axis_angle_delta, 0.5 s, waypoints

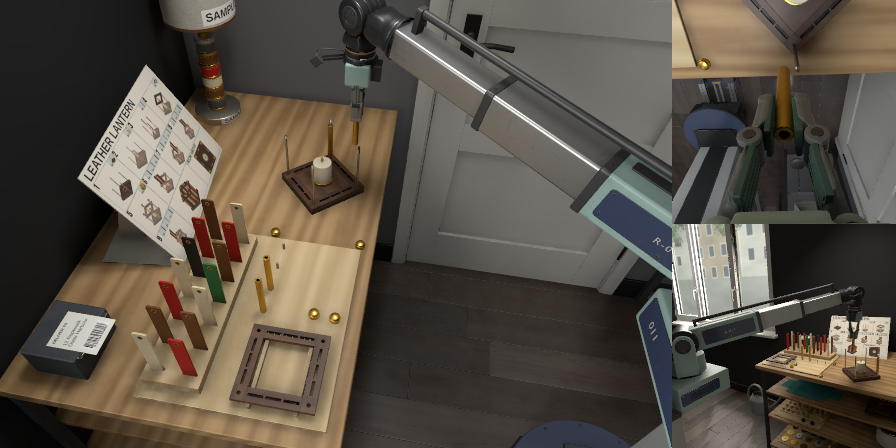R 726 -478 260, 1 1 -100, 1 -100 -1, 13. Base. Camera 604 458 917, 12 -66 -74, -98 -19 1

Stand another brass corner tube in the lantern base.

position: -0.8 -1.7 -1.5; rotation: -0.80 0.59 0.12 0.2; gripper: 0.6
base: 0.0 0.0 0.0
